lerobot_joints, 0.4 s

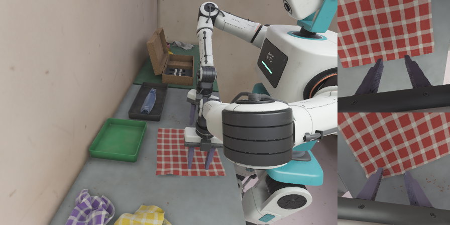R joints 107 21 -129 123 85 -54 34, 328 -94 51, 2 0 -100, 90 -43 2, 53. L joints 102 37 -125 127 -100 62 5, 328 148 52, 0 0 -100, -100 -10 0, 53. Torso joints 389. Base. Camera 409 623 624, 7 -81 -58, -99 -11 4
{"right_j1.pos": 107.1, "right_j2.pos": 20.8, "right_j3.pos": -129.2, "right_j4.pos": 123.0, "right_j5.pos": 84.8, "right_j6.pos": -54.1, "right_j7.pos": 34.2, "right_grip.pos": 41, "left_j1.pos": 101.8, "left_j2.pos": 36.6, "left_j3.pos": -125.0, "left_j4.pos": 126.8, "left_j5.pos": -99.8, "left_j6.pos": 61.9, "left_j7.pos": 5.4, "left_grip.pos": 41, "t1.pos": 388.5, "forward.pos": 0.0, "left.pos": 0.0, "turn_left.pos": 0.0}

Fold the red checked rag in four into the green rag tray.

{"right_j1.pos": 106.6, "right_j2.pos": 22.3, "right_j3.pos": -128.6, "right_j4.pos": 118.7, "right_j5.pos": 88.2, "right_j6.pos": -54.7, "right_j7.pos": 11.5, "right_grip.pos": 41, "left_j1.pos": 101.7, "left_j2.pos": 37.0, "left_j3.pos": -124.5, "left_j4.pos": 123.9, "left_j5.pos": -97.7, "left_j6.pos": 61.9, "left_j7.pos": 2.0, "left_grip.pos": 41, "t1.pos": 388.2, "forward.pos": 0.0, "left.pos": 0.0, "turn_left.pos": 0.0}
